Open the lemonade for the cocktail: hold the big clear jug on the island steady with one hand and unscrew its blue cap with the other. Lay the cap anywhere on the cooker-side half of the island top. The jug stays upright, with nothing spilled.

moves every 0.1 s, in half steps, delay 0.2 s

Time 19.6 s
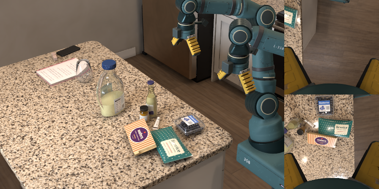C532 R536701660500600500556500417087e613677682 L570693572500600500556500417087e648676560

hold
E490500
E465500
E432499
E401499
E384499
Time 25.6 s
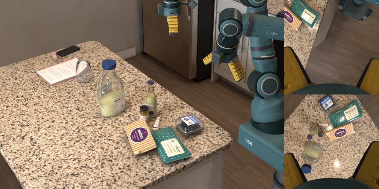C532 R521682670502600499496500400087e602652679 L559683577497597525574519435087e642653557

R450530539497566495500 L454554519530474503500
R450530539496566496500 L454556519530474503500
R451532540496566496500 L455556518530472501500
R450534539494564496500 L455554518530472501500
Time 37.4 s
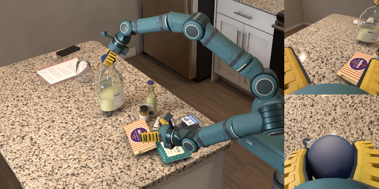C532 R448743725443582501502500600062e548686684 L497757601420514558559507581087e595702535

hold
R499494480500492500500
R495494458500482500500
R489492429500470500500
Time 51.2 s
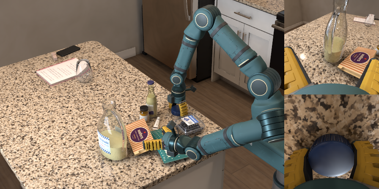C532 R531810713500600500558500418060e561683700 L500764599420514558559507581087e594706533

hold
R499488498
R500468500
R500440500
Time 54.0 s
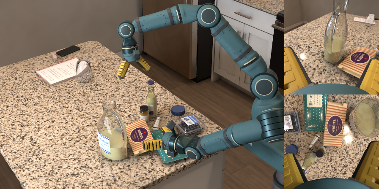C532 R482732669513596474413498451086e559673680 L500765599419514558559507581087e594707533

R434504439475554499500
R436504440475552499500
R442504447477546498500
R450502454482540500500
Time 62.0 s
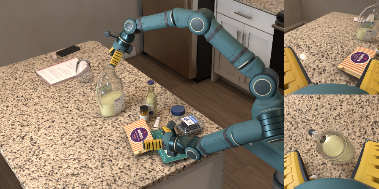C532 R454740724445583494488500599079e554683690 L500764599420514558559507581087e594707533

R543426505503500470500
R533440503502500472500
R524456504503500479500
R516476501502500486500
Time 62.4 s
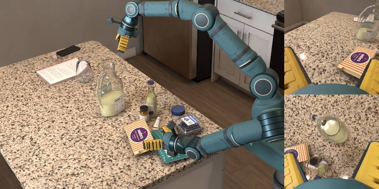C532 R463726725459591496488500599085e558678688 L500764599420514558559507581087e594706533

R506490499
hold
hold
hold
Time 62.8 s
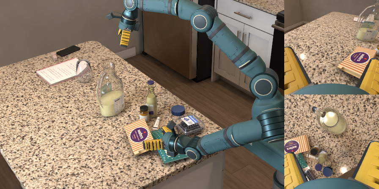C532 R467719725469595497488499599085e556679687 L500764599420514558559507581087e594706533

hold
hold
hold
hold
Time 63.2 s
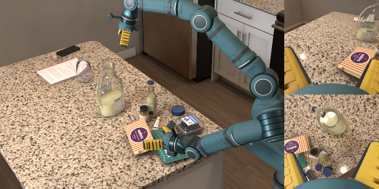C532 R467719725469595497488500599085e556679687 L500764599420514558559507581087e594706533

hold
hold
hold
hold
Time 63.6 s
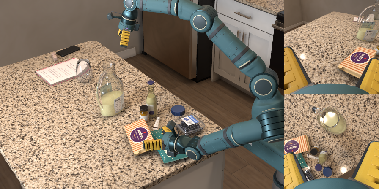C532 R467719725469595497488500599085e556679687 L500764599420514558559507581087e594706533

hold
hold
hold
hold
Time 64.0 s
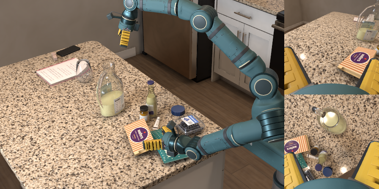C532 R467719725469595497488500599085e556679687 L500764599420514558559507581087e594706533

done
